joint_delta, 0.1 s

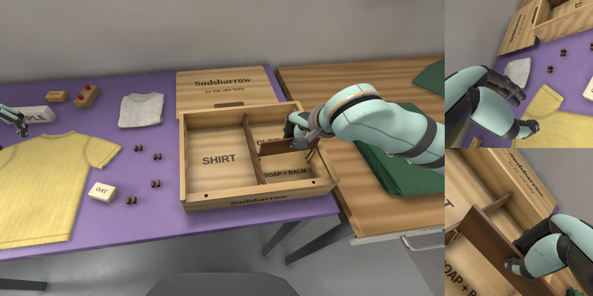R joints 53 62 -41 128 80 -97 84, 468 -172 110, -3 0 -100, 97 25 -3, 1, tips 13 30 104, 18 44 105, 4 43 105. L joints -9 85 34 113 127 -84 7, 401 419 203, 0 0 -100, -82 57 0, 31, tips 13 -17 104, 17 -61 105, 4 -61 106. Torso joints 221. Base. Head 0 45. Camera 151 1 515, 59 0 -81, 0 -100 0

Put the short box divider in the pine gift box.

R492502503503489507503499t499518493i499491496m501491495 L500500500500500500500499t500500500i500500500m500501500 E500500
